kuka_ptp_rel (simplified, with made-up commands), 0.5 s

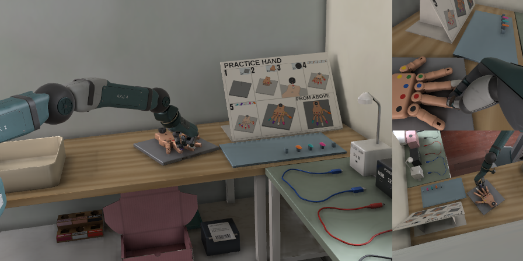R joints -58 78 31 35 58, 465 713 43, -32 45 -83, 94 23 -24, 0, tips 15 39 124, 17 52 125, 7 43 71. Torso joints 568. Base. Camera 718 -734 591, -13 94 -32, 99 12 -6

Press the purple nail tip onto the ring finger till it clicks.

PTP_REL {A1 0.00, A2 -3.90, A3 9.26, A4 -7.58, A5 5.48}
